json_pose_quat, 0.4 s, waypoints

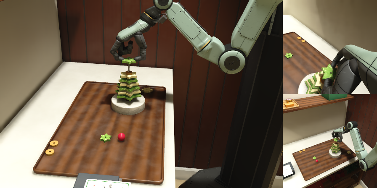R 409 -372 205, 9 10 -99, 76 -65 0, 22, tips 23 28 129, 23 84 130, 8 52 81, -13 50 72. Base. Camera 1125 385 624, -64 -61 -47, -70 71 4
{"arm": {"position": [0.409, -0.372, 0.205], "rotation": [0.027, -0.906, -0.417, -0.060], "gripper": 0.022, "thumb": [0.023, 0.028, 0.129], "index": [0.023, 0.084, 0.130], "middle": [0.008, 0.052, 0.081], "ring": [-0.013, 0.050, 0.072]}, "base": [0.000, 0.000, 0.000]}

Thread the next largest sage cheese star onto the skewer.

{"arm": {"position": [0.408, -0.372, 0.169], "gripper": 0.020, "thumb": [0.023, 0.029, 0.128], "index": [0.023, 0.082, 0.130], "middle": [0.008, 0.053, 0.080]}}
